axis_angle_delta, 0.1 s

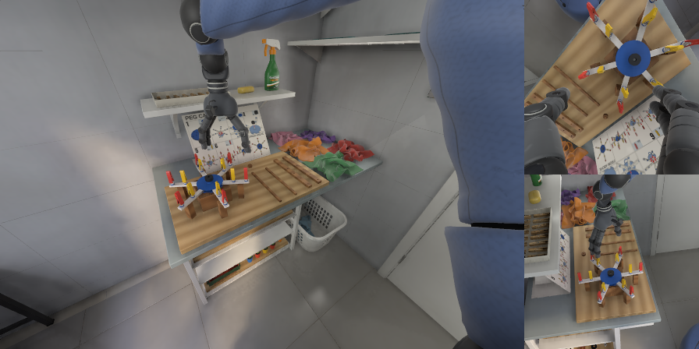R 737 13 238, 0 0 -100, 42 91 0, 141, tips 0 -83 177, 15 80 179, -15 81 179. Base. Head -10 35. Camera 143 -18 515, 81 -14 -58, -17 -99 0

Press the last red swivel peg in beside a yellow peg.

position: 0.0 0.0 0.0; gripper: 15.2; thumb: 0.0 -0.8 0.0; index: 0.0 1.1 -0.1; middle: 0.0 1.0 -0.1
base: 0.0 0.0 0.0
head: 0.1 0.1
